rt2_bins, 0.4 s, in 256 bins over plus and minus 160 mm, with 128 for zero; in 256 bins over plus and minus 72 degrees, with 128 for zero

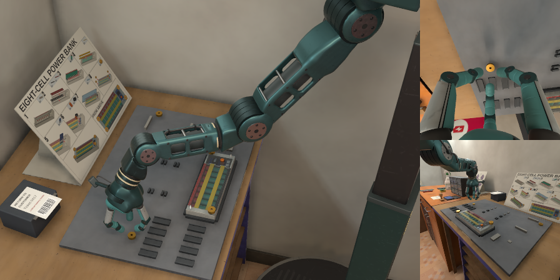R 464 405 72, 0 0 -100, -46 -89 0, 30, tips 0 -23 152, 20 12 152, -20 12 152. Base. Camera -174 1147 1267, 35 -64 -68, -88 -47 0

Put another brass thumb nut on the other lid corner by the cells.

0 128 127 126 128 128 128 203 128 128 128 128 128 128 128 128 128 128 128 128
